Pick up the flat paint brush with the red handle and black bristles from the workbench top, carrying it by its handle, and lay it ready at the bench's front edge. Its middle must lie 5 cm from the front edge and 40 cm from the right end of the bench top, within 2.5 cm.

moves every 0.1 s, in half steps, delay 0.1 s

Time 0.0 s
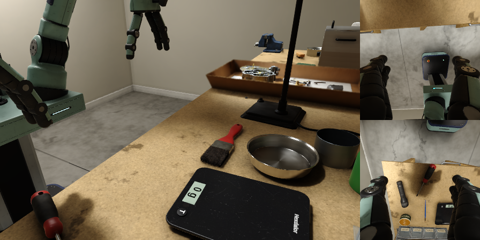C525 R430538322500600500549500587152t500408677i515590678m485590678e354464367 L473531461500600500451500413152t500592677i515409678m485409678e406448519

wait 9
Lt500499500i500502500m500502500
Lt500505497i500500499m500500499
Lt500489504i500500499m500500499
Lt500476508i500502499m500502499
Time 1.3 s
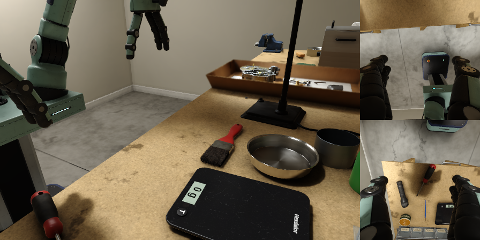C525 R430538322500600500549500587152t500408677i515590678m485590678e354464367 L473531461500600500451500413152t500592676i515411678m485411678e406448519

Li500503500m500503500
Lt500475506i500504500m500504500
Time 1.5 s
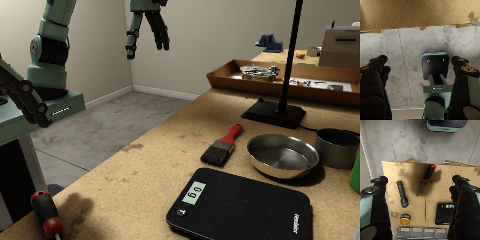C525 R430538322500600500549500587152t500408677i515590678m485590678e354464367 L473531461500600500451500413151t500584679i515411677m485411677e406448519

Lt500475504i500506500m500506500
Lt500475503i500506500m500506500
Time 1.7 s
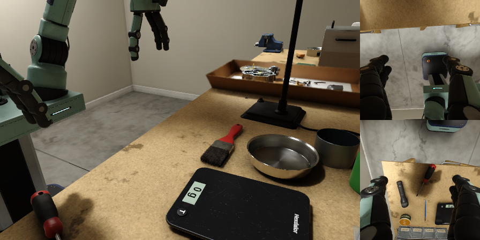C525 R430538322500600500549500587152t500408677i515590678m485590678e354464367 L473531461500600500451500413132t500568684i515413678m485413678e406448519

Lt500475501i500507500m500506500
Lt500474499i500507500m500507500
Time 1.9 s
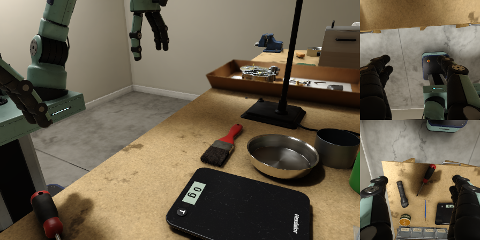C525 R430538322500600500549500587152t500408677i515590678m485590678e354464367 L473531461500600500451500413112t500553686i515418678m485418678e406448519

Lt500473497
Lt500473494
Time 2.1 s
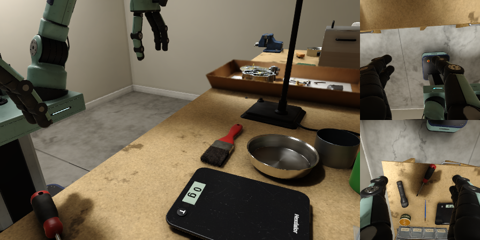C525 R430538322500600500549500587152t500408677i515590678m485590678e354464367 L473531461500600500451500413094t500538687i515422678m485421678e406448519

Lt500477493
Lt500482492
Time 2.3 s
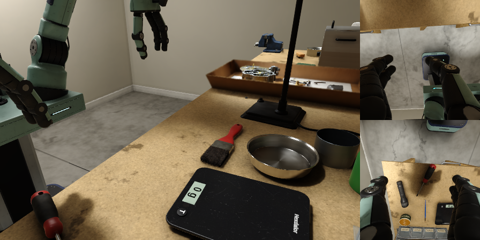C525 R430538322500600500549500587152t500408677i515590678m485590678e354464367 L473531461500600500451500413074t500521684i515425678m485425678e406448519

L503502491500504500500t500485491
L505506481502510498500t500487490
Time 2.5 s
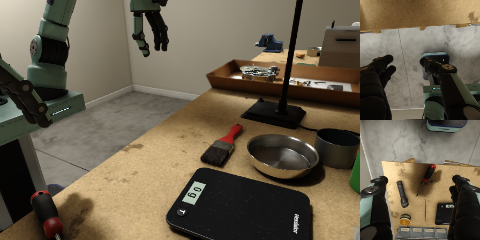C525 R430538322500600500549500587152t500408677i515590678m485590678e354464367 L473531461500600500451500413061t500508680i515425678m485425678e406448519

L510510466503520495500t500489490
L514514453503530493500t500490489
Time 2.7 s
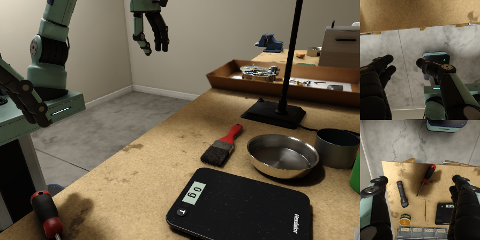C525 R430538322500600500549500587152t500408677i515590678m485590678e354464367 L473531459500600500448501414052t500500674i515425678m485425678e407449517

L517518446505534493500t500493492
L519520446505534493500
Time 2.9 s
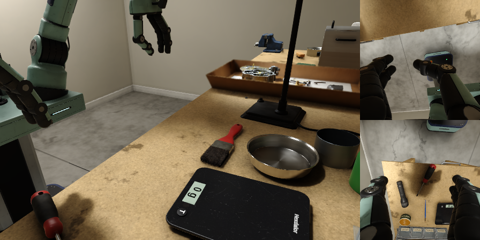C525 R430538322500600500549500587152t500408677i515590678m485590678e354464367 L475532454503600501439503420046t500494667i515425678m485425678e409450514

L521522446505534493500t500498497
L521522446503534493500
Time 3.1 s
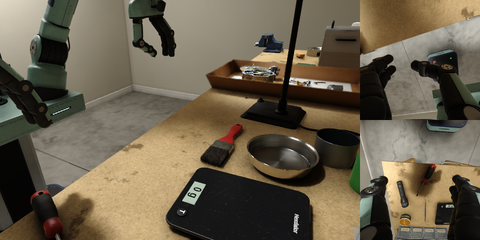C525 R430538322500600500549500587152t500408677i515590678m485590678e353464367 L477535449505600503430506429043t500490663i515425678m485425678e412452509

L523524447503536493500
L526524449505536491500
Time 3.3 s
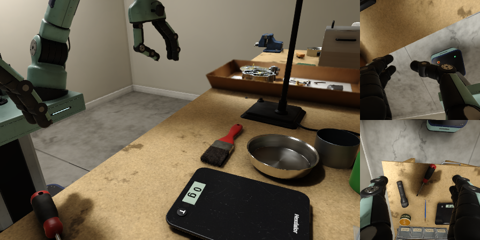C525 R430538322500600500549500587152t500408677i515590678m485590678e353464367 L479537443508600504422509438042t500489662i515425678m485425678e415453505

L526528451505534491500
L526528451503534491500
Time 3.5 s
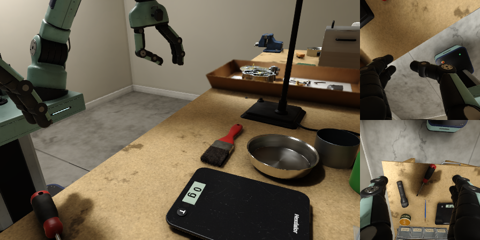C525 R430538322500600500549500587152t500408677i515590678m485590678e353464367 L482540437511599504414512450041t500489661i515425678m485425678e417456501

L528528453503534493500
L531530454505534493500
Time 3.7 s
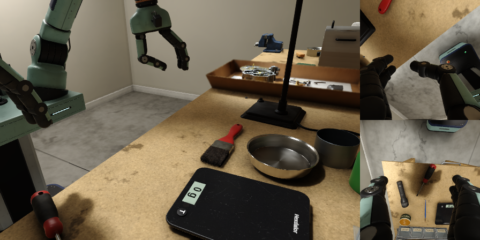C525 R430538322500600500549500587152t500408677i515590678m485590678e354464367 L485543432514599504409515461041t500489661i515425678m485425678e420458497

L533532454505536491500
L532534452503536491500
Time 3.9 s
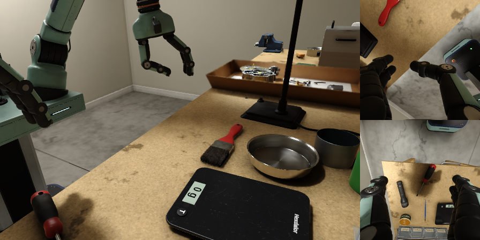C525 R430538322500600500549500587152t500408677i515590678m485590678e354464367 L488546427517598504405517473041t500489661i515425678m485425678e422461492

L535534454503534491500
L535536455503534493500
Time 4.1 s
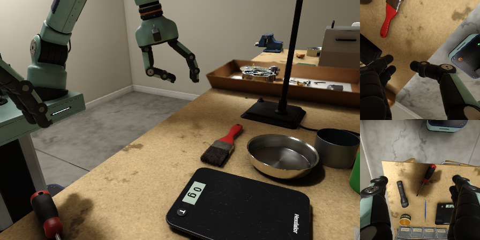C525 R430538322500600500549500587152t500408677i515590678m485590678e354464367 L492549422520598503403521486041t500489661i515425678m485425678e425464489

L535538457505534493500
L538540459505534491500
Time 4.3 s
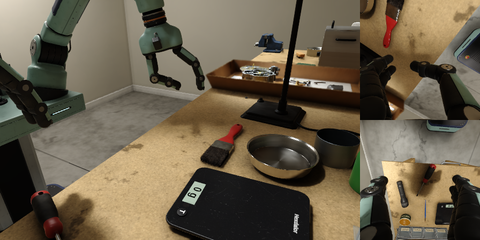C525 R430538322500600500549500587152t500408677i515590678m485590678e353464367 L496553417523597502403523499041t500489661i515425678m485425678e427468485

L540544459503536491500
L540546459503536493500
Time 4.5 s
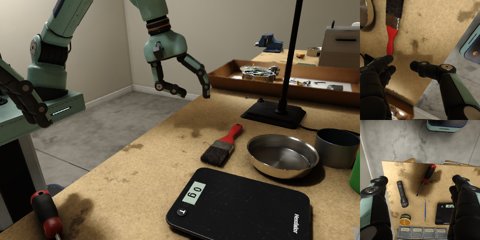C525 R430538322500600500549500587152t500408677i515590678m485590678e353464367 L500558412525597501404525512041t500489661i515425678m485425678e430472481

L538550461503534493500
L536550463503532491500
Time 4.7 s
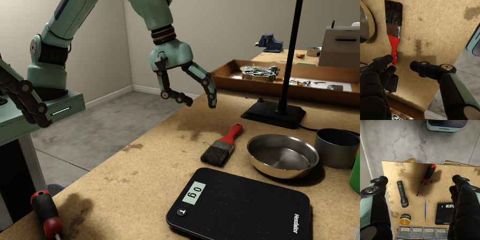C525 R430538322500600500549500587152t500408677i515590678m485590678e353464367 L504563408527596499407527525041t500489661i515425678m485425678e432476478

L532546472503528493500
L525538482501522494500
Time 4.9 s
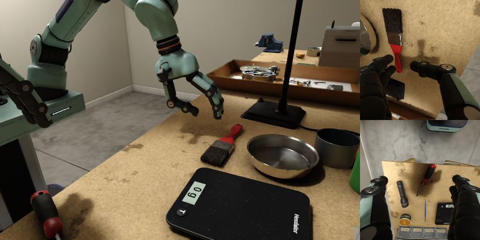C525 R430538322500600500549500587152t500408677i515590678m485590678e354464367 L508568404530595497411529536041t500489661i515425678m485425678e435481475

L516526489501516496500
L509516492500510498500
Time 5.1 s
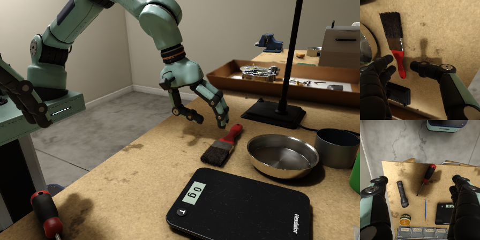C525 R430538322500600500549500587152t500408677i515590678m485590678e353464367 L511572402531595495415530544041t500489661i515425678m485425678e437485473

L503506495500504498500
hold
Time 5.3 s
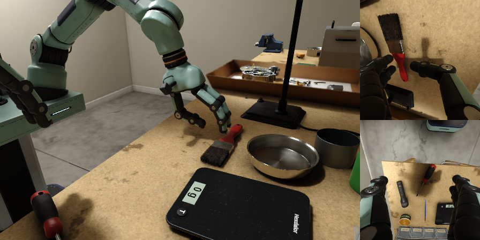C525 R430538322500600500549500587152t500408677i515590678m485590678e354464367 L512574401531595494417530548041t500489661i515425678m485425678e438486473

L500500500
hold
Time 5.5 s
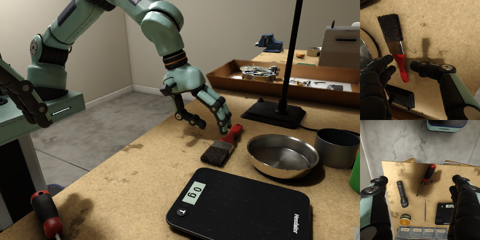C525 R430538322500600500549500587152t500408677i515590678m485590678e354464367 L512575400532595494418531548041t500489661i515425678m485425678e438486473

L502500502
L509502507
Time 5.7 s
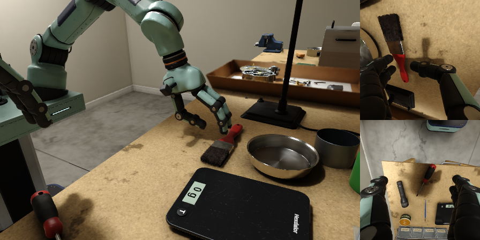C525 R430538322500600500549500587152t500408677i515590678m485590678e354464367 L512575401532595494418531548041t500489661i515425678m485425678e438486473

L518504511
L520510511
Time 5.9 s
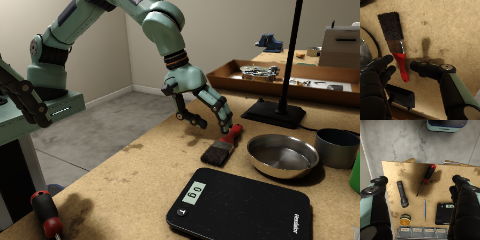C525 R430538322500600500549500587152t500408677i515590678m485590678e354464367 L514575401532595494418531548041t500489661i515425678m485425678e438487473

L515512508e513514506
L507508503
